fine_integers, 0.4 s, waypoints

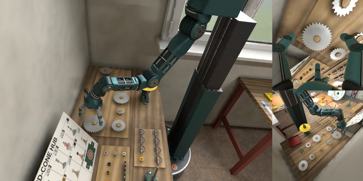R 559 209 114, -1 0 -100, -99 -13 1, 138, tips 0 -77 153, 67 39 152, -67 38 152. Base. Camera 394 876 914, -6 -75 -66, -99 -1 11
55869,20872,11352,23610,-20621,-24,13778,0,-7726,15274,6698,3867,15239,-6665,3848,15248,0,0,0

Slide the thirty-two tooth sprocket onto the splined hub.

56122,20957,4423,24037,-20295,-44,13781,0,-7728,15274,6721,3892,15231,-6689,3873,15240,-13,0,4
